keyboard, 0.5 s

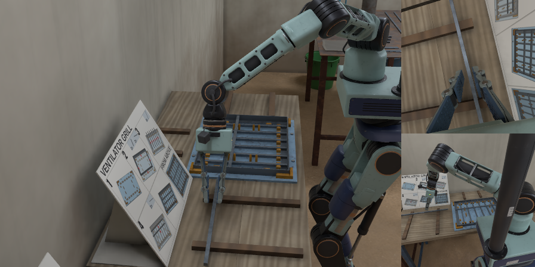R 22 795 1221, -3 94 -35, -99 1 11, 23. Base. Camera 860, -1 45 90, 100 2 0

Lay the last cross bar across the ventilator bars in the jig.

> a2 f34 s22
